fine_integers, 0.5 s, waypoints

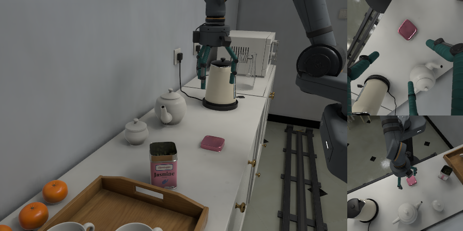R 505 -174 216, -1 -1 -100, 13 99 -1, 128. Camera 279 711 482, 35 -85 -40, -92 -39 1
50472,-17443,21591,-1989,-31277,98,12799

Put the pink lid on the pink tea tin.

48323,-11584,5824,-4254,-31077,13,12800
